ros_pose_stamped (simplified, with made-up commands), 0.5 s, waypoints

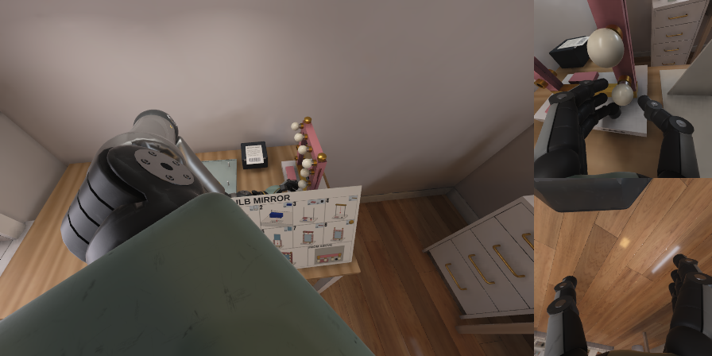R 92 -351 411, 0 -12 -99, 100 4 -1, 126, tips 0 -79 143, 23 77 145, 0 78 144, -23 78 145. L 482 308 832, 87 -30 -38, -42 -86 -28, 44, tips 0 31 145, 23 -30 147, 0 -31 147, -23 -26 146. Base. Head 49 53. Camera 101 57 1527, 40 45 -80, 75 -66 0
right_pose: {position: {x: 0.0920, y: -0.3513, z: 0.4111}, orientation: {x: 0.693, y: 0.718, z: -0.043, w: 0.040}}
right_gripper: {position: 0.1261}
right_thumb: {thumb_x: 0.0000, thumb_y: -0.0789, thumb_z: 0.1434}
right_index: {index_x: 0.0230, index_y: 0.0770, index_z: 0.1449}
right_middle: {middle_x: 0.0000, middle_y: 0.0776, middle_z: 0.1443}
right_ring: {ring_x: -0.0230, ring_y: 0.0779, ring_z: 0.1446}
left_pose: {position: {x: 0.4820, y: 0.3076, z: 0.8323}, orientation: {x: 0.789, y: -0.261, z: 0.556, w: 0.008}}
left_gripper: {position: 0.0443}
left_thumb: {thumb_x: 0.0000, thumb_y: 0.0314, thumb_z: 0.1450}
left_index: {index_x: 0.0230, index_y: -0.0296, index_z: 0.1465}
left_middle: {middle_x: 0.0000, middle_y: -0.0306, middle_z: 0.1467}
left_ring: {ring_x: -0.0230, ring_y: -0.0261, ring_z: 0.1463}
base: {forward: 0.0000, left: 0.0000, turn_left: 0.000}
head: {pan: 0.849, tilt: 0.921}

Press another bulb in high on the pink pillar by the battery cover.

right_pose: {position: {x: 0.0921, y: -0.3511, z: 0.4112}, orientation: {x: 0.693, y: 0.718, z: -0.043, w: 0.040}}
right_thumb: {thumb_x: 0.0000, thumb_y: -0.0795, thumb_z: 0.1426}
right_index: {index_x: 0.0230, index_y: 0.0769, index_z: 0.1452}
right_middle: {middle_x: 0.0000, middle_y: 0.0777, middle_z: 0.1443}
left_pose: {position: {x: 0.3835, y: 0.3869, z: 0.8716}, orientation: {x: 0.689, y: -0.492, z: 0.520, w: -0.112}}
left_gripper: {position: 0.0414}
left_thumb: {thumb_x: 0.0000, thumb_y: 0.0312, thumb_z: 0.1446}
left_index: {index_x: 0.0230, index_y: -0.0286, index_z: 0.1465}
left_middle: {middle_x: 0.0000, middle_y: -0.0294, middle_z: 0.1467}
left_ring: {ring_x: -0.0230, ring_y: -0.0281, ring_z: 0.1464}
head: {pan: 0.847, tilt: 0.921}
